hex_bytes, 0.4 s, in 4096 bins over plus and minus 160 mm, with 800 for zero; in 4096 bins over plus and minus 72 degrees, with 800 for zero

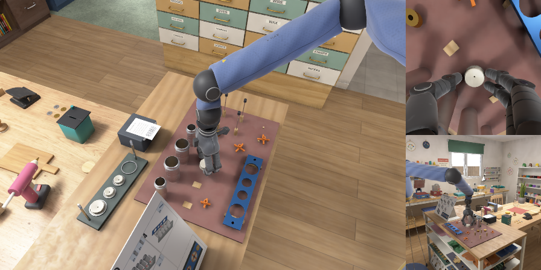R 28 870 584, -1 100 0, 41 0 -91, 49, tips 0 -36 177, 15 35 178, -15 35 178. Base. Camera 909, 2 77 63, 100 -2 0

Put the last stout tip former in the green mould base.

800800800800800800DB380084E7E38007D07EF8007CD7EE800800800
